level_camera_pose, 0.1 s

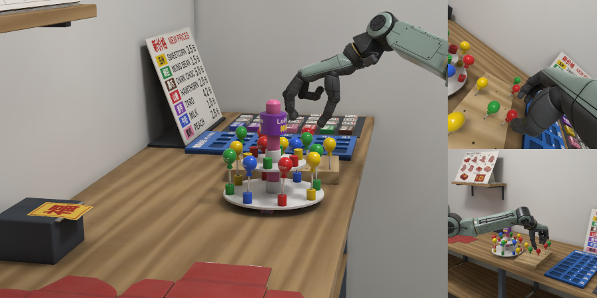R 191 345 1709, -22 97 7, -93 -23 28, 47, tips 19 23 149, 31 89 150, 8 89 150, -13 48 80. Base. Camera 1324, 0 24 97, 100 2 0
R548586677478597507407477528047t500500500i500500500m500500500r500500500 B500500500

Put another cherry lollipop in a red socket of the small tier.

R548590677479597507407477528033t500509500i500492500m500492500
